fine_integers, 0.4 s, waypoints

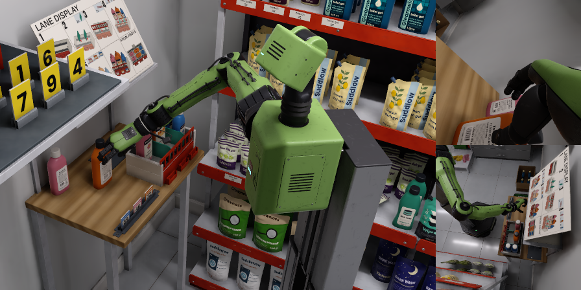R 452 -515 1012, 45 -31 -84, 77 60 19, 60, tips 15 9 124, 24 84 125, 7 84 126, -10 40 66. Base. Camera 462 973 2125, -20 -79 -58, -98 19 7
45218,-51519,101198,11891,22809,-896,5969,1509,929,12439,2365,8410,12518,677,8387,12557,-979,4031,6562,0,0,0

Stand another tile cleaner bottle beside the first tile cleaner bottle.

48209,-52340,103627,15488,18876,-2925,5990,1512,896,12433,2364,8427,12519,679,8399,12558,-979,4040,6532,2,-1,11
